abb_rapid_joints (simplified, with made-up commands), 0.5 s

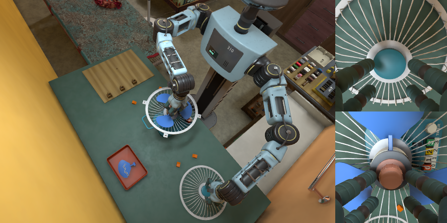R joints 95 0 -89 73 95 -93 -100, 458 77 246, 0 0 -100, -99 11 0, 33, tips 18 -25 131, 19 24 131, -19 24 131, -19 -24 131. L joints 82 58 -96 57 94 -76 -137, 533 493 103, 0 0 -100, 72 70 0, 38, tips 19 27 131, 19 -27 131, -19 -27 131, -19 27 131. Torso joints 717. Base. Camera 776 299 971, -34 -28 -89, -79 60 11
T_ROB_R: MoveAbsJ [95.4,0.0,-88.7,73.4,94.8,-92.8,-99.9], v10, fine, tool0;
T_ROB_R: g_MoveTo 32.6;
T_ROB_R: Set_thumb [18.3,-24.5,131.3];
T_ROB_R: Set_index [18.6,24.2,130.6];
T_ROB_R: Set_middle [-18.6,23.9,130.9];
T_ROB_R: Set_ring [-18.6,-24.1,131.2];
T_ROB_L: MoveAbsJ [81.5,58.4,-96.4,57.0,93.7,-75.8,-137.3], v10, fine, tool0;
T_ROB_L: g_MoveTo 38.4;
T_ROB_L: Set_thumb [18.7,27.2,131.2];
T_ROB_L: Set_index [18.6,-27.3,131.3];
T_ROB_L: Set_middle [-18.6,-27.5,130.9];
T_ROB_L: Set_ring [-18.6,27.3,131.3];
Set_torso [717.1];
Set_base [0.0,0.0,0.0];

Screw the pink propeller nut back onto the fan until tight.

T_ROB_R: MoveAbsJ [94.3,3.3,-87.3,80.7,93.7,-93.7,-163.1], v60, fine, tool0;
T_ROB_R: g_MoveTo 23.5;
T_ROB_R: Set_thumb [18.3,-18.5,131.3];
T_ROB_R: Set_index [18.6,20.2,131.5];
T_ROB_R: Set_middle [-18.6,18.9,130.9];
T_ROB_R: Set_ring [-18.6,-19.1,131.2];
T_ROB_L: Set_thumb [18.8,27.6,131.5];
T_ROB_L: Set_index [18.6,-27.6,131.6];
T_ROB_L: Set_middle [-18.6,-28.1,131.3];
T_ROB_L: Set_ring [-18.6,28.1,131.3];
Set_base [-0.1,0.2,0.0];
